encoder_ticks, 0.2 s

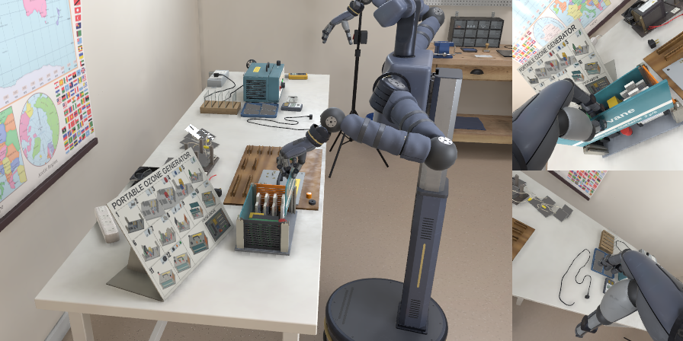R joints 40 123 -11 118 118 -69 19, 361 -410 441, 0 0 -100, 100 0 0, 96, tips 15 -12 123, 21 106 124, 4 106 125, -13 107 122, -28 104 102. L joints 111 127 -99 128 75 -64 14, 319 521 212, 7 1 -100, -98 -20 -7, 0, tips 15 -40 124, 24 -53 126, 7 -55 125, -10 -42 56, -22 -42 51. Torso joints 816. Base. Camera -45 1950 909, 29 -86 -42, -95 -32 0
2506,3451,1922,3391,3387,1257,2260,96,15,-12,123,21,106,124,4,106,125,-13,107,122,-28,104,102,3309,3496,920,3508,2906,1322,2212,0,15,-40,124,24,-53,126,7,-55,125,-10,-42,56,-22,-42,51,816,0,0,2048

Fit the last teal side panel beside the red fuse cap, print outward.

2507,3451,1921,3391,3387,1257,2260,96,15,-12,123,21,106,124,4,106,125,-13,107,122,-28,104,102,3307,3501,908,3508,2895,1334,2223,0,17,-59,117,21,-42,122,6,-46,121,-11,-42,56,-21,-42,51,816,0,0,2048
